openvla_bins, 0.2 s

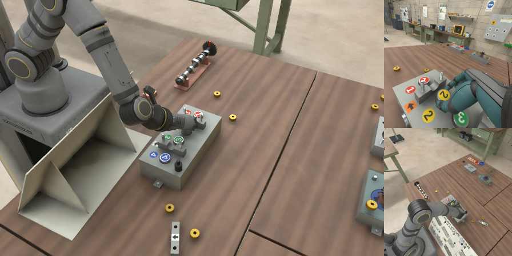R -16 -6 990, 8 20 98, 99 9 -10, 16, tips 13 19 104, 13 57 106, 5 38 53. Base. Camera 1635, 0 -71 -70

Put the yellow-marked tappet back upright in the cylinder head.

128 131 131 128 128 128 2 128 128 128 128 128 128 128 128 128 128 128 128
